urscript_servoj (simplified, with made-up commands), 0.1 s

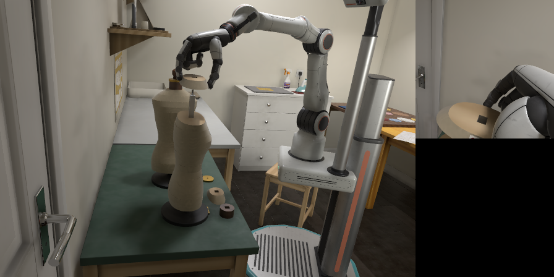R joints -46 5 83 -11 44 19, 508 530 477, 1 45 -89, 91 37 20, 50, tips 21 18 177, 21 114 178, 9 64 89, -14 61 79, -31 59 73. Torso joints 445. Base. Camera 280 1464 608, 17 -93 -32, -97 -21 8
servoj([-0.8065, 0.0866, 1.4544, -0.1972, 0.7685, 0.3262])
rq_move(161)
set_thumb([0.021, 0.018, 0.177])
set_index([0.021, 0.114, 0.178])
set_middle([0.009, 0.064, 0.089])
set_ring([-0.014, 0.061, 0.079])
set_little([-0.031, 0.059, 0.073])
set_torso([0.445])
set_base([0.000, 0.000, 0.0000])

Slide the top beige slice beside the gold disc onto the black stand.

servoj([-0.8078, 0.0836, 1.4900, -0.1877, 0.7179, 0.3466])
rq_move(189)
set_thumb([0.024, 0.043, 0.174])
set_index([0.024, 0.089, 0.175])
set_ring([-0.014, 0.062, 0.079])
